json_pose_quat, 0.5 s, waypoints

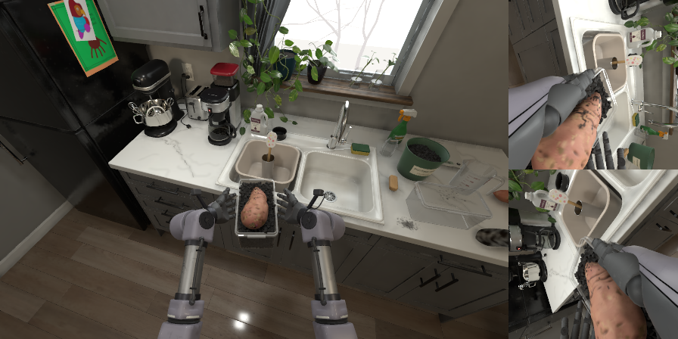R 699 -46 1176, 36 93 2, 61 -21 -77, 29, tips 56 104 74, 30 143 97, 5 153 103, -20 145 97, -44 122 85. L 699 30 1177, 36 -93 3, -61 -21 77, 30, tips 56 -104 75, 30 -143 97, 5 -155 100, -20 -145 96, -44 -123 84. Base. Head 0 46. Camera 239 0 1793, 69 0 -72, 0 -100 0
{"right": {"position": [0.699, -0.046, 1.176], "rotation": [0.617, -0.689, -0.115, -0.362], "gripper": 0.029, "thumb": [0.056, 0.104, 0.074], "index": [0.030, 0.143, 0.097], "middle": [0.005, 0.153, 0.103], "ring": [-0.020, 0.145, 0.097], "little": [-0.044, 0.122, 0.085]}, "left": {"position": [0.699, 0.030, 1.177], "rotation": [0.617, 0.689, -0.115, 0.364], "gripper": 0.030, "thumb": [0.056, -0.104, 0.075], "index": [0.030, -0.143, 0.097], "middle": [0.005, -0.155, 0.100], "ring": [-0.020, -0.145, 0.096], "little": [-0.044, -0.123, 0.084]}, "base": [0.000, 0.000, 0.000], "head": [0.001, 0.803]}

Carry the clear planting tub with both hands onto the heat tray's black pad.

{"right": {"position": [0.702, -0.023, 1.193], "rotation": [0.665, -0.642, -0.105, -0.367], "middle": [0.005, 0.152, 0.101], "ring": [-0.017, 0.120, 0.118], "little": [-0.040, 0.103, 0.101]}, "left": {"position": [0.702, 0.007, 1.194], "rotation": [0.663, 0.643, -0.104, 0.368], "gripper": 0.027, "thumb": [0.056, -0.104, 0.074], "middle": [0.005, -0.150, 0.105], "ring": [-0.017, -0.117, 0.118], "little": [-0.040, -0.101, 0.102]}, "base": [-0.003, -0.001, -0.017]}
